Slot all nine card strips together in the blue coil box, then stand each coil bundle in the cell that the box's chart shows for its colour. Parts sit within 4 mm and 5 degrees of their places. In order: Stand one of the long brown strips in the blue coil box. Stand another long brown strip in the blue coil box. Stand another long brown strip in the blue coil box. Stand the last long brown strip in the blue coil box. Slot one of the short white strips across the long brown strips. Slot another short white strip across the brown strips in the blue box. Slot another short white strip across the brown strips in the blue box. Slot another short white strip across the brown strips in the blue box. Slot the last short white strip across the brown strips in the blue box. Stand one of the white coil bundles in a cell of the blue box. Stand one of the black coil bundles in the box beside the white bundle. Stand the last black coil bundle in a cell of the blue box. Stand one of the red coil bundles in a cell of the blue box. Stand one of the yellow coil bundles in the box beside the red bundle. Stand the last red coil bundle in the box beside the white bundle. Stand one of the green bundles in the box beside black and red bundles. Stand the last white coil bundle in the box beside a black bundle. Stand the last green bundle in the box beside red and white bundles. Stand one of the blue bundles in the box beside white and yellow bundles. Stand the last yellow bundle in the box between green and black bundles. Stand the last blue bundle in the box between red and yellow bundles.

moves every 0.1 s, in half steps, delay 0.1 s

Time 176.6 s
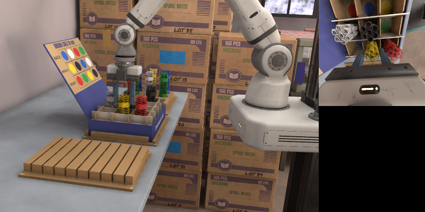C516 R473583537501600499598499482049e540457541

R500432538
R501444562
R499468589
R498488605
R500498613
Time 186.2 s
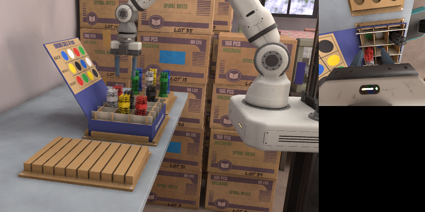C516 R473569585500600499598500481053e546456562

R551500591
R551500591
R551500591
R553500592
R553500592
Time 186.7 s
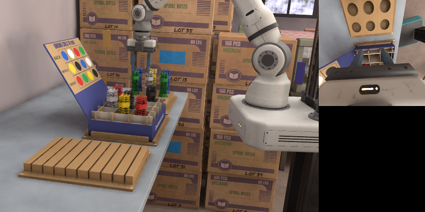C516 R486569609500600499598500481053e552456572

R551500591
R551500591
R551500591
R551500591
R550500590
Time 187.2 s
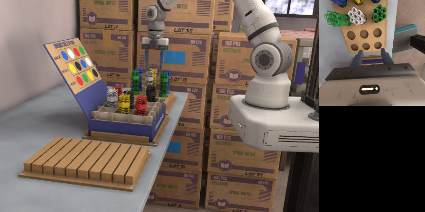C516 R500570634500600499598500481053e557458583

R544506580
R536512563
R524514541
R512514522
R504508509
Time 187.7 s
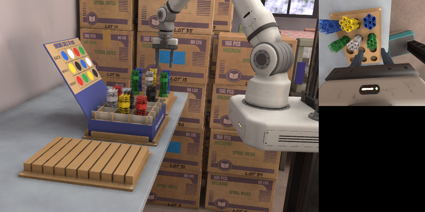C516 R509572650500600499598500481053e559462591

R501504503
R500502500
hold
hold
hold
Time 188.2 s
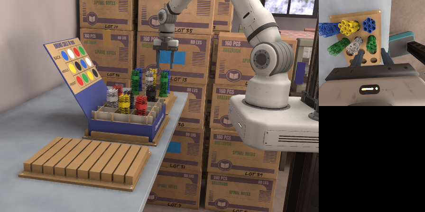C516 R510573651500600499598500481053e558462591

R500512500
R499528502500498500500
R499548502
R499560502
R500554500
R500538500
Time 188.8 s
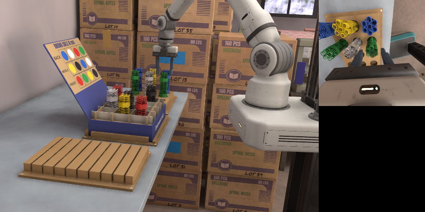C516 R509584651500600499598500482053e555467596

R501518498
hold
hold
R500500500500500500482
hold
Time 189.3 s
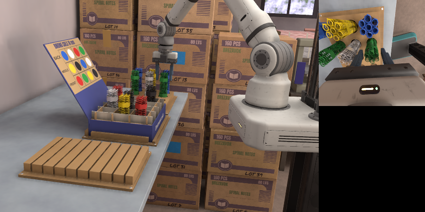C516 R509587651500600499598500482053e554468597

hold
hold
hold
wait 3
R502488501
R502472501
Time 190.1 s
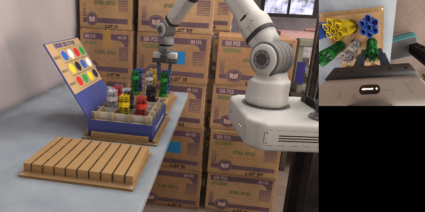C516 R510587651500600499598500482038e554467596

R500446500
R500422500
R500402496
R501392491
R497392479
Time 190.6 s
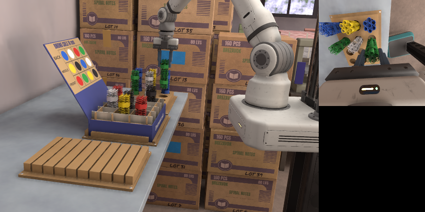C516 R510566651500600499598500482038e560459589

R493398462
R487416438
R484436417
R482460401
R482478394
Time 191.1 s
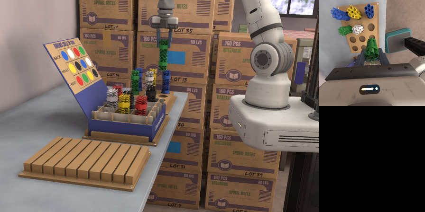C516 R506546633500600500598500482038e567450573

R480492388
R479498387
R477500386
R479500387
R479500387
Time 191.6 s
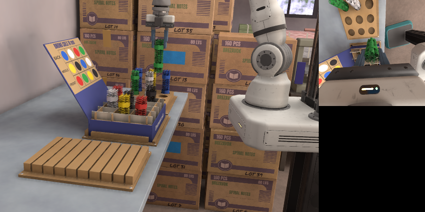C516 R501545603500600500598500482038e571445559

R479500387
R479500387
R479500387
R479500387
R479504387
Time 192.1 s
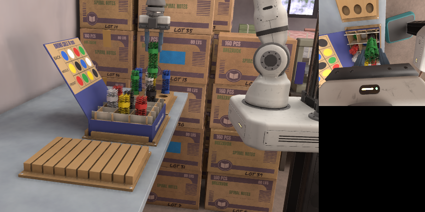C516 R495545574501600500598499482038e574443549

R478516392
R479532402
R484548424
R488556448
R494548472
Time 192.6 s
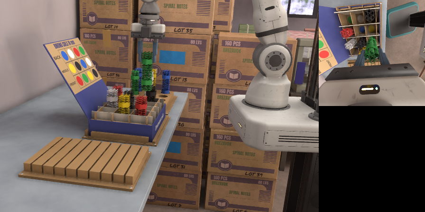C516 R491554551501600500598499482038e569444545

R497534489
R499518497
R500508500
hold
hold
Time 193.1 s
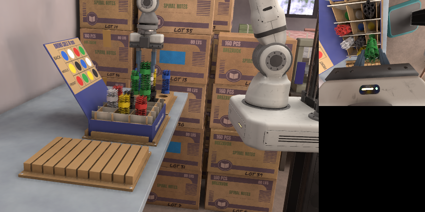C516 R491559549500600500598500482038e566445545

R500500500
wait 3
R500512500
R501528498
R501552498
R501572498500502500500
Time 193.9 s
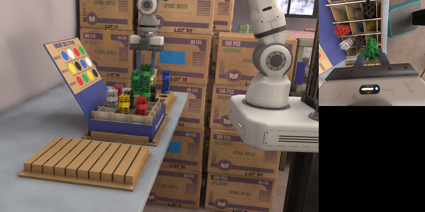C516 R491563549500600499598499482038e562446545

R501582498
R500582500
R500566500
R500546500
R500528500
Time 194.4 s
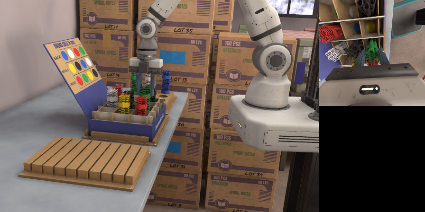C516 R491583549501600500598499481038e549452546

R500518500500500500507
hold
hold
hold
hold
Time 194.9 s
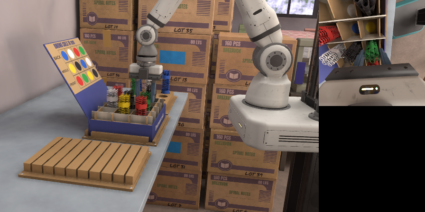C516 R491586549501600500598499481045e548453546

hold
hold
R500488500
R502474501500500500508
R500450507
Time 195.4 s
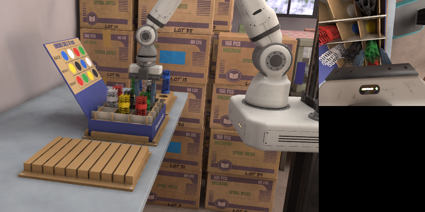C516 R491584549501600499598499481045e549452546

R500434519
R502432542
R504446566
R502468591
R501488607
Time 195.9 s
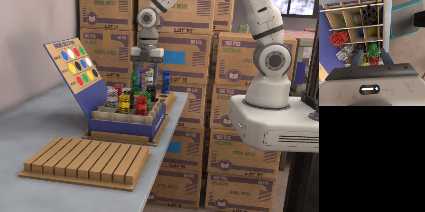C516 R491570560500600499598500481053e559448550

R502498614
R500500616
R503500615
R503502615
R503500615
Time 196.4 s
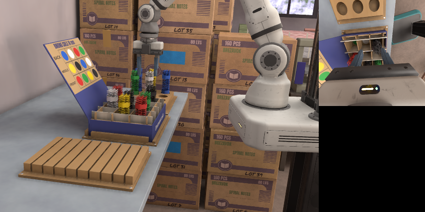C516 R492569590500600499598499481053e557451562

R500500616
R502500614
R502500614
R503500615
R503500615
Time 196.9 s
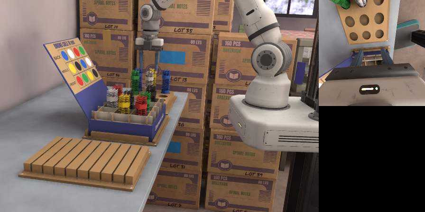C516 R492569620500600499598499481053e553457577

R502502614
R501504612
R501510600
R502514584
R501514555
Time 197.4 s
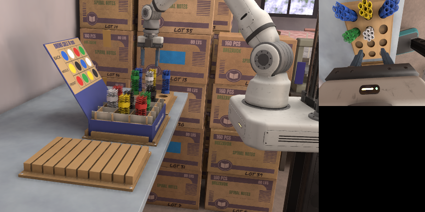C516 R492571649501600499598499481053e549468592

R501512532
R500510512
hold
R500502500
hold
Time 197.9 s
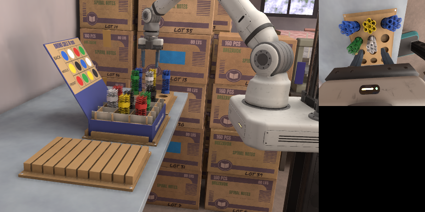C516 R492573655500600499598499481053e549470595

hold
R498514499500498500500
R499528497
R499548497
R500558500
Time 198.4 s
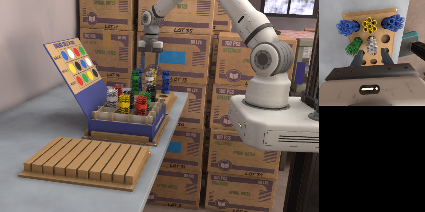C516 R492579654501600499598499482053e547472597

R500552500
R500536500
R500518500
hold
R500500500
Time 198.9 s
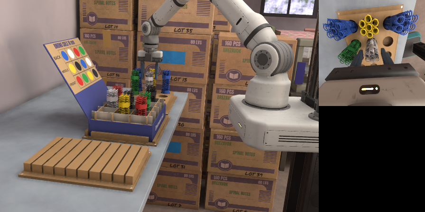C516 R492587655501600499598499482053e545476599

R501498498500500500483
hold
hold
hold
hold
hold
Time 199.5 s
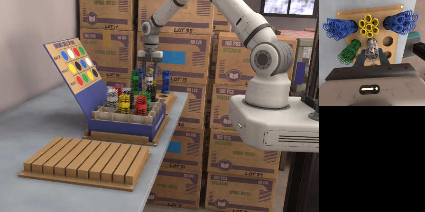C516 R492587654501600499598499482038e545476599

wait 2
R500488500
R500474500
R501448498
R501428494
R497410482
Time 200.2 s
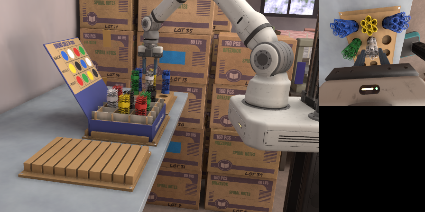C516 R492577654500600499598499482039e548471596

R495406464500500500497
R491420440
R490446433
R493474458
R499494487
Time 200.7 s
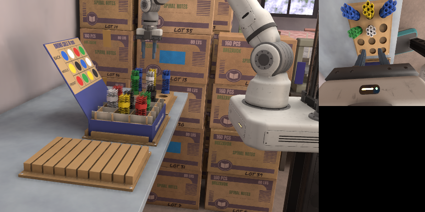C516 R490560641500600500598500482036e552461585

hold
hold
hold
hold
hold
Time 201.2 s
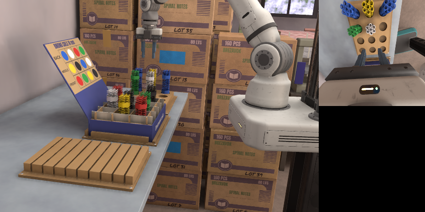C516 R490560642500600499598499482036e552461585

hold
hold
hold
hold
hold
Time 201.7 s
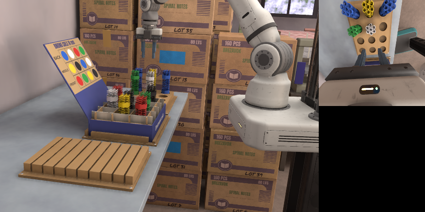C516 R490560642500600499598499482036e552461585

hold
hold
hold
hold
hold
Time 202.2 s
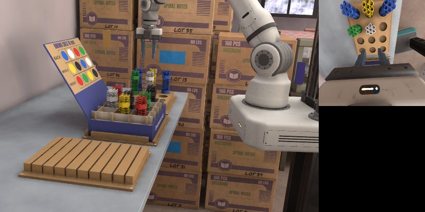C516 R490560642500600499598499482036e552461585

hold
R501504506500500500522
R502508515
R505518534
R508528548
R508536552
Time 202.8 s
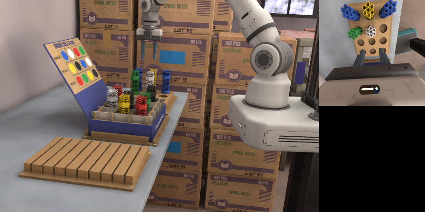C516 R491563646501600499598499482051e551465589

R507536545
R504530528
R501520513
R500512504
hold
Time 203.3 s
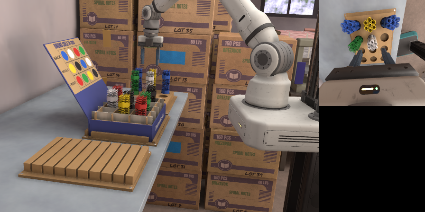C516 R492571654501600499598499482058e549470595

R500502500
hold
hold
hold
R503514502
R505532503
